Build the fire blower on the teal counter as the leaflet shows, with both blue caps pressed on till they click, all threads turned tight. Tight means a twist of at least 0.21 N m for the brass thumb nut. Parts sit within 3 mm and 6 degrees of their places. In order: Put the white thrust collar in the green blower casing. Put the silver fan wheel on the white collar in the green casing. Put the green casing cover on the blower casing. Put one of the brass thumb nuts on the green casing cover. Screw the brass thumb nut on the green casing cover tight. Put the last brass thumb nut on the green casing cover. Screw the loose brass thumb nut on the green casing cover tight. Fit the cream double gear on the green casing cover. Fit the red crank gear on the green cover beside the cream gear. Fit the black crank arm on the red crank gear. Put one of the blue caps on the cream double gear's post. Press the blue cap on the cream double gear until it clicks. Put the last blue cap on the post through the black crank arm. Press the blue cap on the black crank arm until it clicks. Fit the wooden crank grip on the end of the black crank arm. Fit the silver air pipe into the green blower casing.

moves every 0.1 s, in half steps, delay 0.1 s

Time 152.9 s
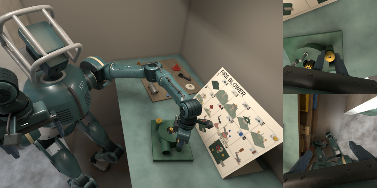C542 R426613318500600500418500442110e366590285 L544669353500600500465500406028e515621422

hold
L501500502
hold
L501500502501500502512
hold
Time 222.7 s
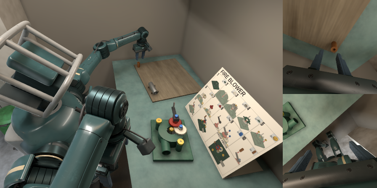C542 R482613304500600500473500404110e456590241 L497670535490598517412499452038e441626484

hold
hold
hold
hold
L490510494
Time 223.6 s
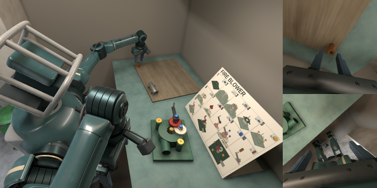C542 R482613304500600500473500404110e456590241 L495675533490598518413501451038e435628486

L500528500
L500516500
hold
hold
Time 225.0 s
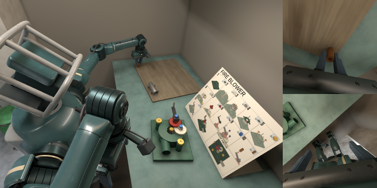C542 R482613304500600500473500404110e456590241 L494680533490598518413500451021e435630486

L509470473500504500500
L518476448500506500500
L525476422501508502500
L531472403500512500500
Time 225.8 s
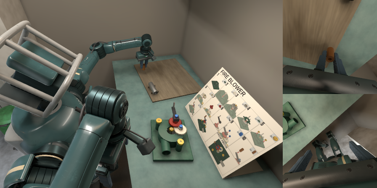C542 R482613304500600500473500404110e456590241 L504668505492598519408501461021e435627486

L536466387500514500500
L536466387500514500500
L537468389500512500500
L537468389498512501500e559474470
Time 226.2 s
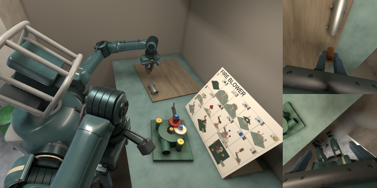C542 R482613304500600500473500404110e456590241 L513660478494598520404501471021e443623483

L537468389498512501500e558464464
L539466388500512500500e559456457
L539466388500514500500e557446448
L537466389500514500500e556448442
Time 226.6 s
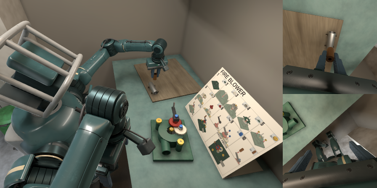C542 R482613304500600500473500404110e456590241 L522653454496598520402500479021e456616475

L536466387500512500500e554450434
L536468387500512500500e552450426
L539466388500512500500e550460423
L539466388499512498500e552470417
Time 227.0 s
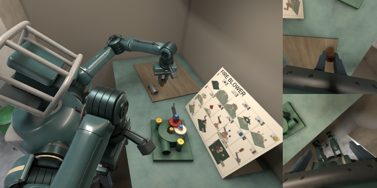C542 R482613304500600500473500404110e456590241 L530646431498598521401500489021e468605461

L539468388499514498500e549476412
L537468391500514500500e545482407
L533474402500512500500e538488411
L528488418500508500500e529498425
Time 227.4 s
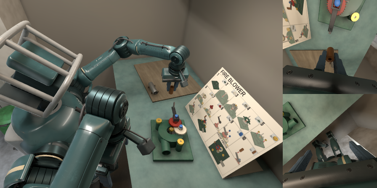C542 R482613304500600500473500404110e456590241 L538639407500598521400500498021e478599442

L517510451499506498500e517502458
L507526478e509510491
L501522497e505510504
Le502504504
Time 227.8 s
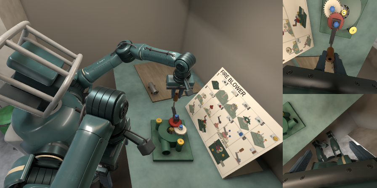C542 R482613304500600500473500404110e456590241 L541640398501598521400501502021e483600432

hold
hold
hold
hold
L499504503494500501500
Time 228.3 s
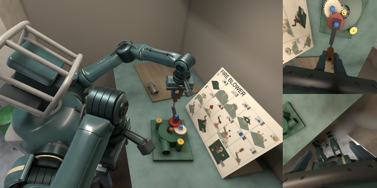C542 R482613304500600500473500404110e456590241 L541641398501598521400501502021e483600433

L498508505489500501500
L499510507489500501500
L500508504492500502500
L499508503
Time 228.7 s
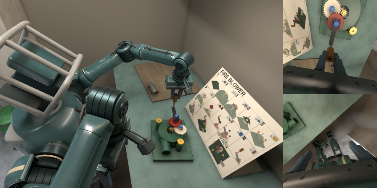C542 R482613304500600500473500404110e456590241 L541643399501599515400500502021e482601436

hold
L500504500
hold
L500506500
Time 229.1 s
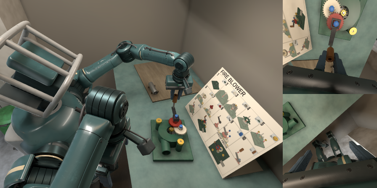C542 R482613304500600500473500404110e456590241 L541644399500599513400500502021e482602437

L500508500
L500514500
L500516500
L500512500
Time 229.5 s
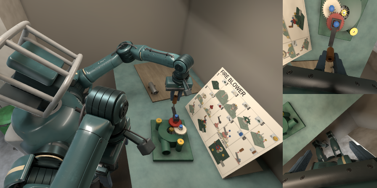C542 R482613304500600500473500404110e456590241 L541646399500599514400500502021e483603437

hold
hold
hold
L499512498
L501524497
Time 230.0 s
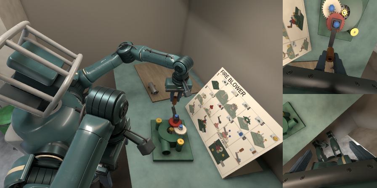C542 R482613304500600500473500404110e456590241 L541647399500599514400500502021e483604438

L502526499
L500520500
L499516498
L499512498
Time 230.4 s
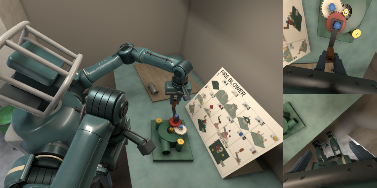C542 R482613304500600500473500404110e456590241 L541652399500599514400500502021e483606439

L500510500
L500508500
hold
hold
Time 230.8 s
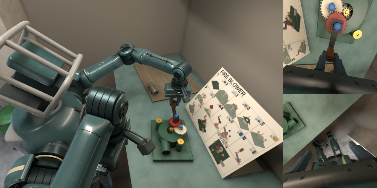C542 R482613304500600500473500404110e456590241 L541655399500599514400500502021e484607439

hold
hold
L500500500500500500520
hold
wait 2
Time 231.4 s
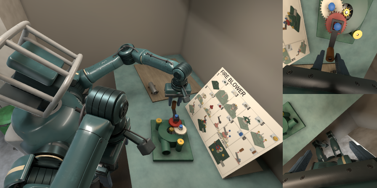C542 R482613304500600500473500404110e456590241 L541654399500599514400500502036e484607439

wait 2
L500496500
L500478500
L500458500
L497444504e492470488
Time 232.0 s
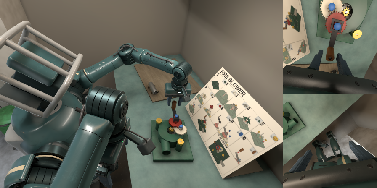C542 R482613304500600500473500404110e456590241 L541653399500599514400500502041e483606439

L495442512498498501500
L483466545497494499500
L471502580495488498500
L464530601493486499500
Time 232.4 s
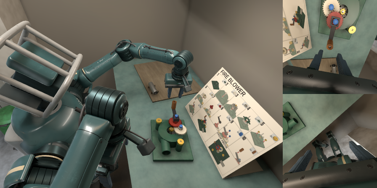C542 R482613304500600500473500404110e456590241 L539642403500599513400500500041e481602440

L462540605494486501500e447524594
L461544603494486501500e442526588
L461542603494484501500e438530581
L462544605494484501500
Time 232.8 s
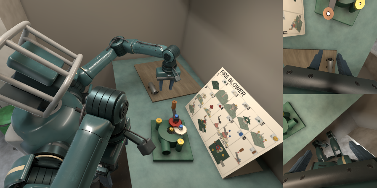C542 R482613304500600500473500404110e456590241 L531650424499600508401500490041e469607461

L462544605496486500500
L463542602495486498500
L463540600495486498500
L467540589496486500500
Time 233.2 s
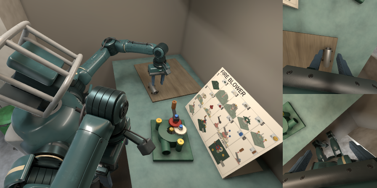C542 R482613304500600500473500404110e456590241 L523659446499600503402500479041e456615475

L474540572496490500500e456524527
L484540544497494499500e472516516
L494536519e484508508
L499522503e495504503
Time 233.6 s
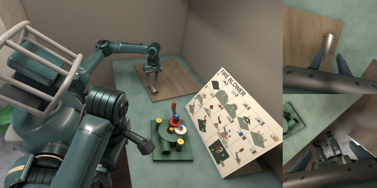C542 R482613304500600500473500404110e456590241 L517668462500600500404500471041e445621482

L500506500e498502501
Le500500500
hold
L503502501
L509516504
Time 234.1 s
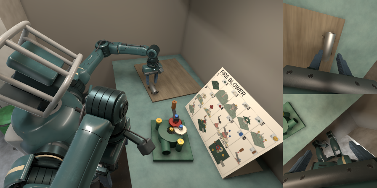C542 R482613304500600500473500404110e456590241 L517671462500600500404500471041e445621482

L514532509
L510540506
L505540502500498500500
L500538500
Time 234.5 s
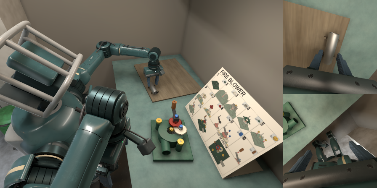C542 R482613304500600500473500404110e456590241 L519676464500600500404500471041e446623482

L500534500
L500520500
hold
L500500500
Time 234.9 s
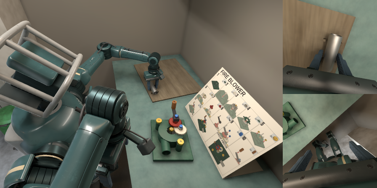C542 R482613304500600500473500404110e456590241 L519683464500600500405500470041e446625482

hold
L500500500500500500460
hold
hold
hold
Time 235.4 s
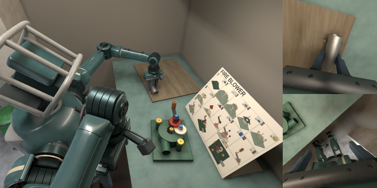C542 R482613304500600500473500404110e456590241 L519683464500600500405500470031e446625482

L500498500
L500484500
L500468500
L500456500
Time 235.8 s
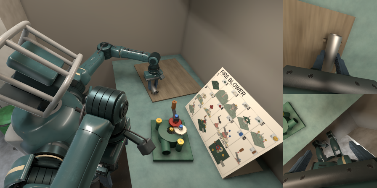C542 R482613304500600500473500404110e456590241 L519682464500600500405500470031e446624482

L498452496500504500500
L494450476500518500500
L488450450500538500500
L480460418501562502500e509476491
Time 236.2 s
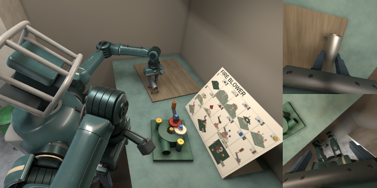C542 R482613304500600500473500404110e456590241 L518672462500600500403500475031e446622482

L474474396501580502500
L471482382500590500500
L472482380498592501500
L474482379498592501500
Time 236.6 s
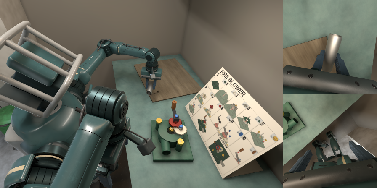C542 R482613304500600500473500404110e456590241 L514665441500600501404500529031e450618479

L477484377500592500500e551474463
L483486379500592500500e559472452
L491486377498592501500e567476441
L500490377498592501500e570480430
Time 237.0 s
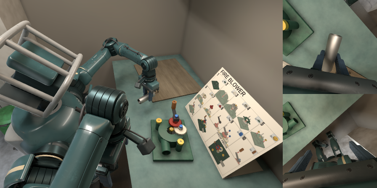C542 R482613304500600500473500404110e456590241 L509662415500600501444499583031e461613471

L506492376498590501500
L513494376500590500500
L518494376500590500500
L525496377498588501500
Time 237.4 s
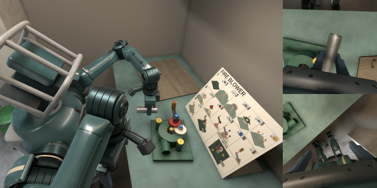C542 R482613304500600500473500404110e456590241 L510660388500600501508499600031e476610454

L532498378497586499500e553506392
L538502382497584499500e543504386
L540502381499584498500e534508382
L541502382499582498500e525514377
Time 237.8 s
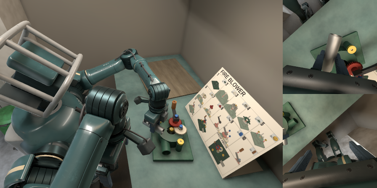C542 R482613304500600500473500404110e456590241 L517660362500600500566500575031e488611431

L542504384499582498500e515516371
L542508389499578498500e502516373
L538514399499570498500e492518378
L526532433499548498500
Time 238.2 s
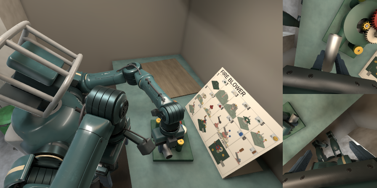C542 R482613304500600500473500404110e456590241 L525661338500600500597500524031e491614404

L516552469499524498500
L508558494
L504554500
L503548501
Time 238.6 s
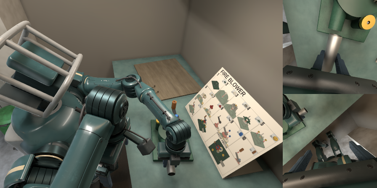C542 R482613304500600500473500404110e456590241 L528668328500600500600500501031e491620393

L501540502500500500500
L501524502
hold
hold
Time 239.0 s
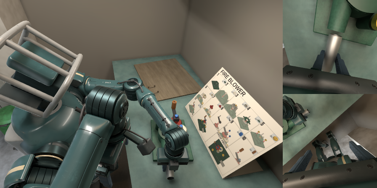C542 R482613304500600500473500404110e456590241 L529678328500600500600500501031e492625393

hold
L496500505
L492500506502502499500
L495500507
L498500505
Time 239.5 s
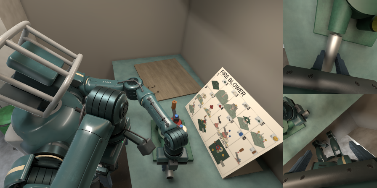C542 R482613304500600500473500404110e456590241 L528678329501600500600499501031e492625395

L499500507
L500500509
L501500511
L501500511
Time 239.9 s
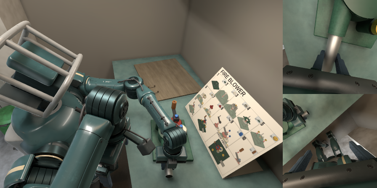C542 R482613304500600500473500404110e456590241 L528678330501600501600499500031e492625396

L499500507
hold
hold
hold
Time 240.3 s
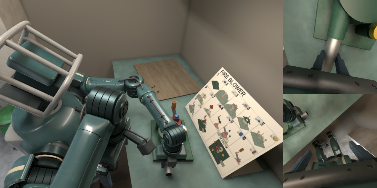C542 R482613304500600500473500404110e456590241 L528679332501600501600499500031e493625398

L499498512e501490511
L500498522
L500498527
L500500522
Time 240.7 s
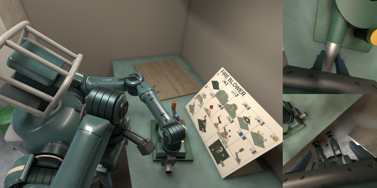C542 R482613304500600500473500404110e456590241 L528678334501600501600499500031e493624400

L501500515
L501500511
L500498509
L500498509
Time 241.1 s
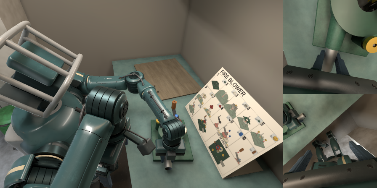C542 R482613304500600500473500404110e456590241 L528679338501600501600499500031e493624404

hold
L501500506
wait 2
L500500504500500500520
hold
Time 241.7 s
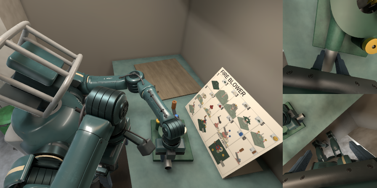C542 R482613304500600500473500404110e456590241 L528678338501600500600499500031e493624405

hold
hold
L500490500
L500470500
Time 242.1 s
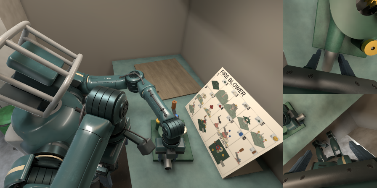C542 R482613304500600500473500404110e456590241 L528678339501600500600499500051e493624406

L500452500
L498442501
L500432500
L500424500e489456488
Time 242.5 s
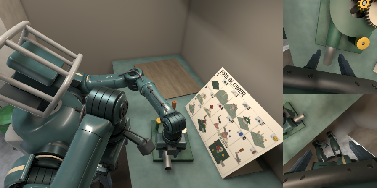C542 R482613304500600500473500404110e456590241 L528670339501600500600499500051e493620405

L495416503
L487412509
L472416519
L454428533
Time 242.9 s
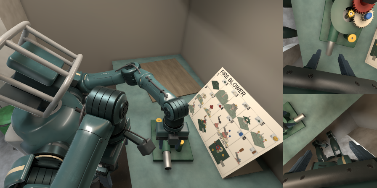C542 R482613304500600500473500404110e456590241 L526652340501600500600499500051e490611404

L439438543e487458554
L432444546503500501500e475444560
L432448544e472448555
L438454541e474460549
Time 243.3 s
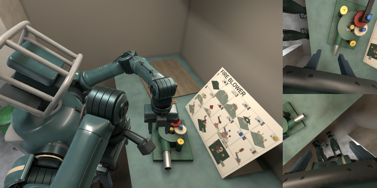C542 R482613304500600500473500404110e456590241 L515638348501600500600499500051e487601415

L450462534e473462539
L464472525e474466529
L478482514
L491494505
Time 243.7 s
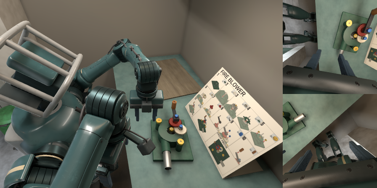C542 R482613304500600500473500404110e456590241 L504629355501600501600499500051e481593423

L498500501
hold
hold
hold
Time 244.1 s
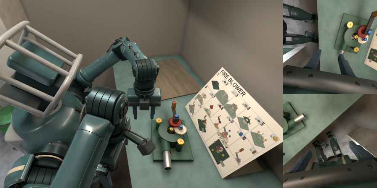C542 R482613304500600500473500404110e456590241 L503628355500600501600500500051e480592424

hold
hold
hold
hold
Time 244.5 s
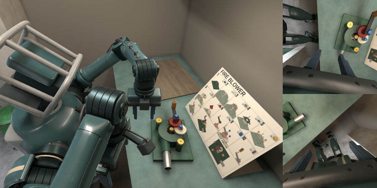C542 R482613304500600500473500404110e456590241 L503628355500600501600500500051e480592424

done
